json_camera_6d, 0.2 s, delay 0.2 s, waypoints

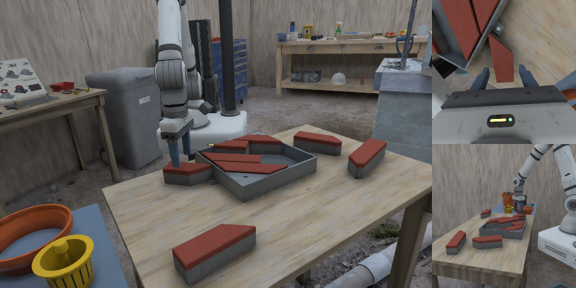R -95 34 789, 7 91 41, -30 41 -86, 66. Base. Camera 416, -7 -92 -39
{"arm": {"position": [-0.095, 0.034, 0.789], "rotation": [0.952, 0.062, -0.300, -0.299, 0.406, -0.864], "gripper": 0.066}, "base": [0.000, 0.000, 0.000]}

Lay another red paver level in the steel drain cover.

{"arm": {"position": [-0.095, 0.036, 0.790], "rotation": [0.952, 0.063, -0.300, -0.299, 0.405, -0.864], "gripper": 0.066}, "base": [0.000, 0.000, 0.000]}
